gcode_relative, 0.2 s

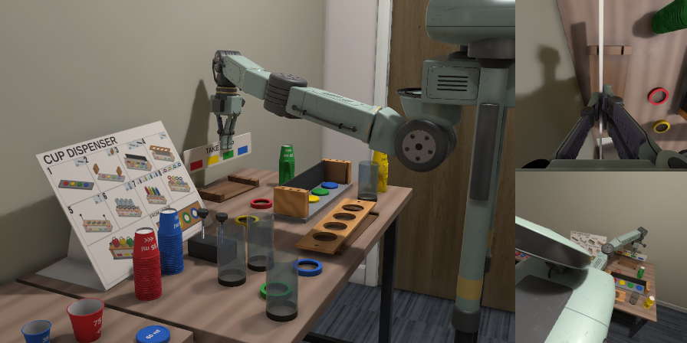R 860 -259 143, 2 10 -99, -99 16 0, 3. Base. Camera 44 1181 507, 42 -87 -26, -90 -44 -1

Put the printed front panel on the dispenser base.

G91 G1 X-18.7 Y2.1 Z51.1 A0.0 B0.0 C0.0 S0.0
